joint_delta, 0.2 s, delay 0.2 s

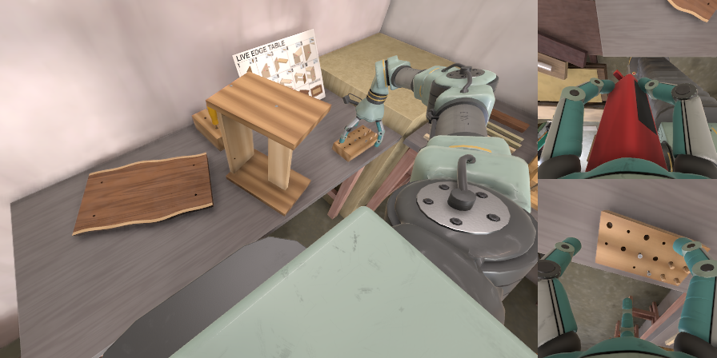R joints 69 74 -92 48 -101 85 -130, 385 -690 945, -1 7 -100, -22 -97 -6, 131, tips 0 -74 147, 63 37 147, -63 37 147. L joints 143 52 -108 107 -102 131 -53, 378 286 1362, 2 1 -100, 51 -86 0, 39, tips 0 24 145, 19 -17 146, -31 -9 146. Torso joints 497. Base. Head -36 54. Camera 85 -45 1523, 47 -35 -81, -59 -81 0

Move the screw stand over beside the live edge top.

R523495454540491448447501t500500500i500500500m500500500 L501499500500500501500485t500468481i461524467m545522468 B500500500
